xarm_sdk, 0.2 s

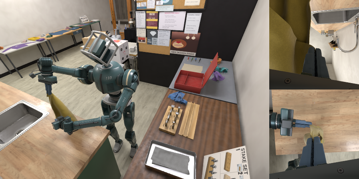R 402 -251 489, 37 -5 -93, 2 -100 6, 2. L 465 -234 279, -26 -92 -31, 90 -34 26, 2. Base. Camera 847 568 1005, -74 -30 -61, -33 94 -7
right.set_servo_cartesian([402.3, -250.8, 488.6, 176.0, -21.4, 2.4])
right.set_gripper_position(19)
left.set_servo_cartesian([465.1, -234.0, 278.8, 140.5, 66.2, 32.3])
left.set_gripper_position(14)
base.move(0.0, 0.0, 0.0)

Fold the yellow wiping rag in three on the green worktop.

right.set_servo_cartesian([400.7, -254.1, 492.6, 177.1, -20.9, 1.0])
right.set_gripper_position(0)
left.set_servo_cartesian([464.6, -229.0, 284.0, 142.1, 65.3, 34.3])
left.set_gripper_position(6)
base.move(0.0, 0.1, 0.0)
